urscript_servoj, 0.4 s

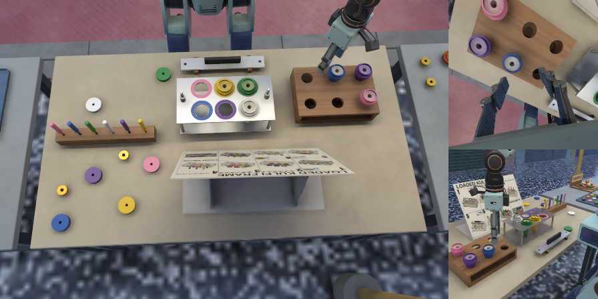R joints -39 33 12 106 -10 43 12, 349 359 150, 0 -1 -100, 70 -71 0, 71. Torso joints 405. Base. Camera 907 18 1022, -32 2 -95, 4 100 1
servoj([-0.6827, 0.5703, 0.2081, 1.8420, -0.1693, 0.7498, 0.2052])
rq_move(125)
set_torso([0.405])
set_base([0.000, 0.000, 0.0000])

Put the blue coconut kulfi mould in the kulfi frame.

servoj([-0.7223, 0.6371, 0.2073, 1.7276, -0.1744, 0.7916, 0.2334])
set_base([0.000, 0.000, -0.0001])
